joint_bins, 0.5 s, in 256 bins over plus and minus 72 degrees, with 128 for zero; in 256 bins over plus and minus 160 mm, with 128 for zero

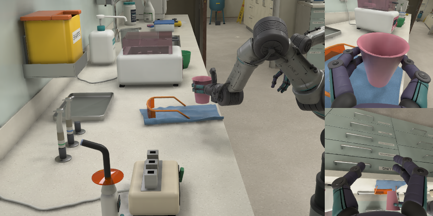R joints 117 42 83 131 -81 -62 -61, 271 -40 49, 23 38 -90, -88 47 -2, 40, tips 0 -26 96, 8 26 96, -8 25 97. L joints 169 38 -26 132 -66 52 94, 366 260 102, 92 -38 -10, -38 -92 0, 53, tips 0 36 96, 8 -30 97, -8 -27 97. Torso joints 244. Camera -462 1223 474, 69 -65 -33, -69 -72 -2

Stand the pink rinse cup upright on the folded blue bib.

128 128 128 128 128 128 128 122 128 128 128 128 128 128 128 128 128 126 127 124 129 125 133 128 118 128 128 128 128 128 128 128 128 128 128
